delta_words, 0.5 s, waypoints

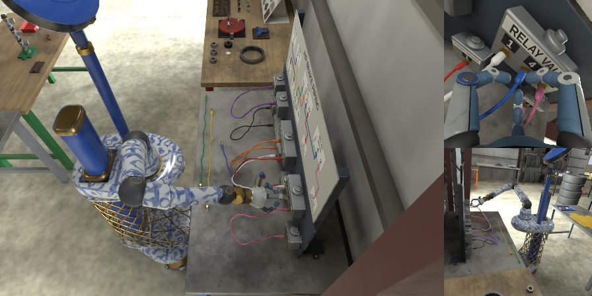R 203 1095 547, 88 44 16, 22 -9 -97, 28, tips 0 -22 133, 19 11 133, -20 12 132. Base. Camera 1305, -2 81 59, 100 3 0

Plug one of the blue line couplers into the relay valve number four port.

R left 50 up 28 away 1 tipnear 1 ccw 2 tipleft 1 close 1t500500501i500500500m500500501 B500500500
